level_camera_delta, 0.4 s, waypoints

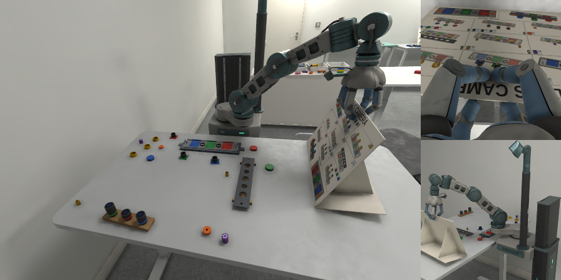R 466 309 621, 5 100 -8, 87 -1 49, 12, tips 0 -15 154, 14 0 154, 0 15 155, -15 0 155. Base. Camera 568, -3 52 86, 100 7 0

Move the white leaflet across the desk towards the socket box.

R509503497500500499559t500474504i527500504m500535501r472500502 B500500500
